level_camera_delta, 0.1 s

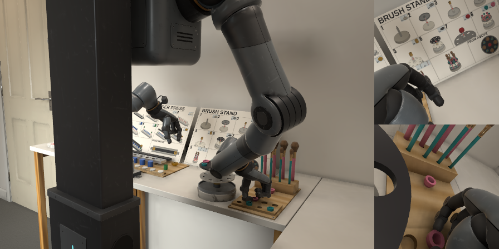R 242 436 1018, 4 100 2, 93 -4 35, 10, tips 17 27 107, 25 62 109, 6 44 75, -13 40 67. L -53 274 1247, 20 97 -16, -54 -2 -84, 20, tips 17 -21 123, 26 -71 124, 6 -44 75, -13 -40 67. Base. Camera 1250, 0 17 99, 100 -1 0

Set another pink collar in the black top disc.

R500502499500500500498t500501500i500498498m500500497r500500497 L500500500t500501500i500501500m500500499r500500500 B500500500
